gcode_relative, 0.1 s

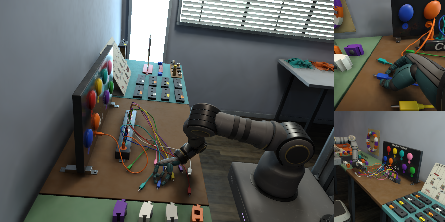R 415 -129 11, 19 74 -64, 97 -25 0, 8, tips 13 25 104, 13 54 105, 5 36 62. Base. Camera 477 619 734, -6 -88 -48, -99 1 12

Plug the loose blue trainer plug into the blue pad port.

G91 G1 X0.0 Y0.0 Z0.0 A0.0 B0.0 C0.0 S2.9
M100 (thumb) 0.3 2.0 0.0
M100 (index) 1.0 -3.1 0.0
